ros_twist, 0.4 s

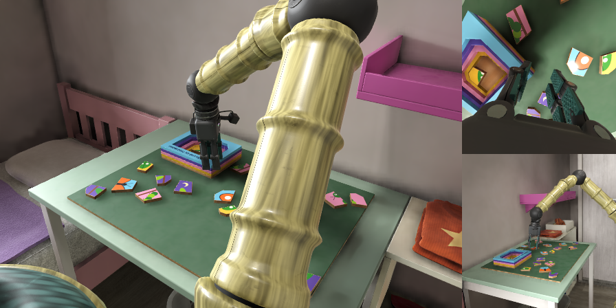R 806 -213 91, 12 -9 -99, -98 13 -13, 40. Camera -114 -228 619, 87 -4 -49, -3 -100 2

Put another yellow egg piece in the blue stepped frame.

twist: {linear: {x: -0.254, y: -0.082, z: -0.001}, angular: {x: 0.11, y: 0.24, z: 0.65}}
gripper: {position: 0.040}
